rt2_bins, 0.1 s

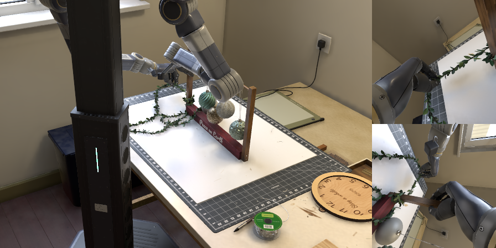R 415 -191 253, 47 -52 -71, 75 66 1, 15, tips 15 34 123, 21 64 126, 4 65 126, -13 56 122, -28 57 109. L 547 -95 128, 27 -32 -91, -65 63 -42, 0, tips 16 -41 124, 22 -52 126, 6 -52 126, -12 -47 122, -28 -49 109. Camera -1387 -538 1088, 84 17 -51, 21 -98 3

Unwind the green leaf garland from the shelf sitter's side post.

0 127 127 128 128 128 128 255 128 129 128 128 128 128 129 127 128 128 128 128 128 128 128 128 128 128 128 128 128 255 128 128 128 128 128 128 128 128 128 128 128 128 128 128 128
